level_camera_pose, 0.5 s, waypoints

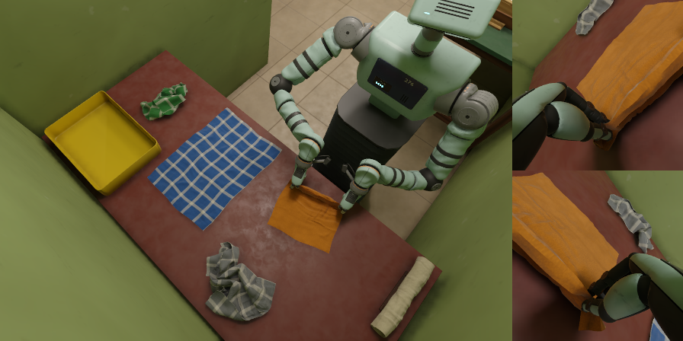R 177 1133 436, 1 100 3, -49 3 -87, 0, tips 13 31 104, 18 43 106, 3 40 104. L 347 1131 345, 1 100 3, 49 -3 87, 0, tips 12 -33 106, 19 -42 106, 4 -41 106. Base. Camera 1178, 1 91 40, 100 -1 0
R544783359501600503451503413000t500500500i500500500m500500500 L587783336501600503549497587000t500500500i500500500m500500500 B500500500

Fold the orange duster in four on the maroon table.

R538778349504600508453509412000t505536479i497474485m502489493 L582778327504600509547491588000t506457475i495527484m501513493
